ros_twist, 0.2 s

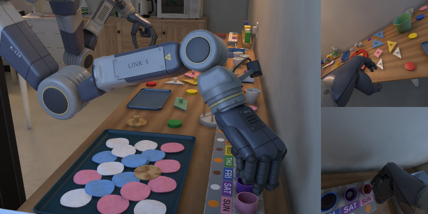R 676 -327 71, 0 0 -100, 77 -64 0, 0, tips 21 44 80, 17 48 124, 6 44 75, -10 40 66, -22 39 60. L 261 552 142, 0 0 -100, -94 -34 0, 45, tips 16 -17 124, 24 -77 126, 6 -77 125, -10 -41 66, -21 -39 59. Base. Camera 621 -814 384, -19 92 -35, 98 21 -1

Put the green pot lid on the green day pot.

right_twist: {linear: {x: -0.003, y: 0.172, z: 0.015}, angular: {x: 0.00, y: 0.00, z: 0.00}}
right_gripper: {position: 0.000}
right_thumb: {thumb_x: 0.000, thumb_y: 0.000, thumb_z: 0.000}
right_index: {index_x: 0.000, index_y: 0.000, index_z: 0.000}
right_middle: {middle_x: 0.000, middle_y: 0.000, middle_z: 0.000}
right_ring: {ring_x: 0.000, ring_y: 0.000, ring_z: 0.000}
right_little: {little_x: 0.000, little_y: 0.000, little_z: 0.000}
left_twist: {linear: {x: 0.000, y: 0.000, z: 0.000}, angular: {x: 0.00, y: 0.00, z: 0.00}}
left_gripper: {position: 0.045}
left_thumb: {thumb_x: 0.000, thumb_y: 0.000, thumb_z: 0.000}
left_index: {index_x: 0.000, index_y: 0.000, index_z: 0.000}
left_middle: {middle_x: 0.000, middle_y: 0.000, middle_z: 0.000}
left_ring: {ring_x: 0.000, ring_y: 0.000, ring_z: 0.000}
left_little: {little_x: 0.000, little_y: 0.000, little_z: 0.000}
cmd_vel: {linear: {x: 0.000, y: 0.000}, angular: {z: 0.00}}
